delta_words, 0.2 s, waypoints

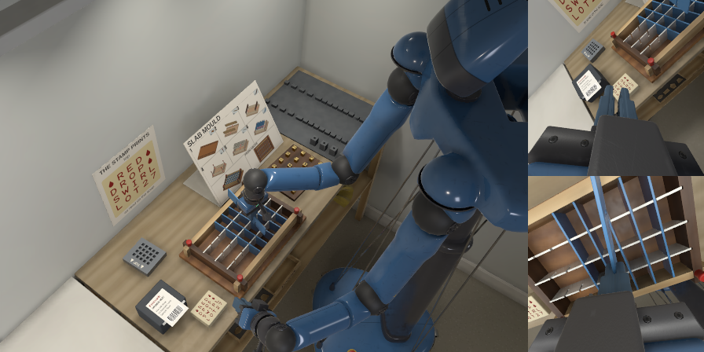R -21 1445 960, -6 99 9, 76 -1 66, 3. L -47 1329 584, -48 57 67, 83 55 12, 10. Base. Camera 1580, 1 79 62, 100 -2 0

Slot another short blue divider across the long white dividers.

R left 30 near 50 tipaway 1 ccw 6 tipright 1 close 3 L right 1 B500500500
